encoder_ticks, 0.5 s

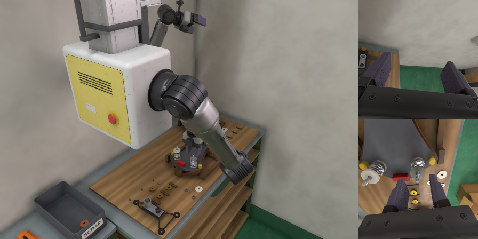R joints 26 20 -64 106 32 -99 60, 359 -48 165, 1 0 -100, 12 -99 0, 41. L joints 59 13 -17 109 34 -90 43, 624 128 691, 82 -42 -39, -20 -85 49, 94. Torso joints 634. Base. Camera -518 -653 972, 68 53 -51, 61 -79 -1
2343,2281,1324,3258,2415,926,2725,41,2720,2192,1856,3285,2433,1022,2538,94,634,0,0,2048

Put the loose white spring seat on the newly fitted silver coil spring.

2271,2405,1332,3398,2408,936,2743,48,2721,2192,1856,3285,2433,1021,2538,94,634,0,0,2048
